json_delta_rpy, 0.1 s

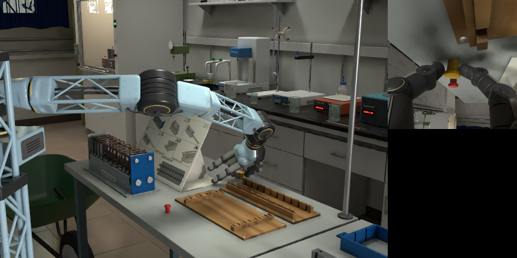R 608 -719 19, 51 25 -82, -44 90 0, 21, tips 0 -24 176, 30 125 157, 0 20 179, -30 124 157. Base. Camera -1214 -828 621, 96 16 -23, 16 -99 0

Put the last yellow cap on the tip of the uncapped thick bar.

{"arm": {"position": {"x": 0.0, "y": -0.1, "z": 0.9}, "grip": 0.03, "thumb": {"thumb_x": 0.0, "thumb_y": -1.4, "thumb_z": -0.3}, "index": {"index_x": 0.0, "index_y": -3.6, "index_z": 3.2}, "middle": {"middle_x": 0.0, "middle_y": -0.4, "middle_z": -1.1}, "ring": {"ring_x": 0.0, "ring_y": -3.0, "ring_z": 3.1}}}
